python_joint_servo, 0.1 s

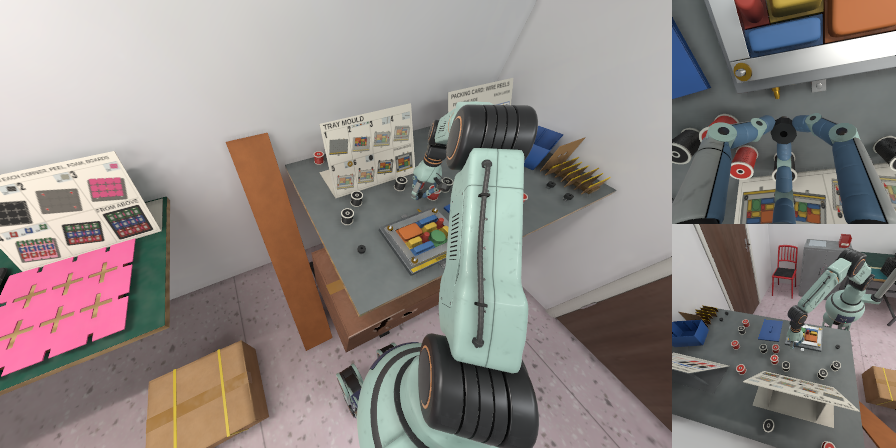R joints 38 47 71 6 56 -91, 475 -381 905, 0 0 -100, 64 76 0, 24, tips 0 -20 146, 17 10 146, -17 10 146. Torso joints 278. Base. Head -25 52. Camera 41 178 1521, 56 -26 -79, -42 -91 0
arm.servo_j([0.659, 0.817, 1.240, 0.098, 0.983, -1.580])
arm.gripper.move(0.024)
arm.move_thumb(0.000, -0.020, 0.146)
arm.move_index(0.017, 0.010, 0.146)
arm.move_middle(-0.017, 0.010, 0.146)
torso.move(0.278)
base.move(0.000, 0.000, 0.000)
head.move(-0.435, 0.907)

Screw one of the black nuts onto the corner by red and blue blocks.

arm.servo_j([0.730, 0.769, 1.327, 0.109, 0.950, -1.747])
arm.gripper.move(0.009)
arm.move_thumb(0.000, -0.011, 0.143)
arm.move_index(0.006, 0.004, 0.140)
arm.move_middle(-0.006, 0.003, 0.140)
head.move(-0.436, 0.905)
